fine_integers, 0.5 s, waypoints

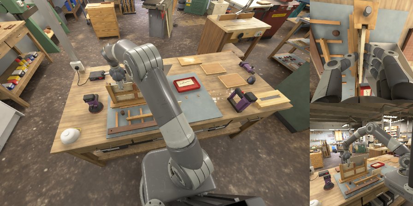R 686 271 215, 8 0 -100, 100 2 8, 8, tips 0 -19 176, 30 13 178, 0 13 178, -30 13 178. Base. Head -11 53. Camera 13 143 847, 59 -11 -80, -19 -98 0
68607,27055,21538,21579,21998,846,845,0,-1864,17557,3034,1303,17811,0,1311,17778,-3034,1299,17805,0,0,0,-1899,9296

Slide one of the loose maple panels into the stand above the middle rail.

68556,27024,20468,21714,21974,1018,0,0,-1959,17552,3034,1201,17807,0,1212,17773,-3034,1200,17805,-1,0,-11,-1837,9262
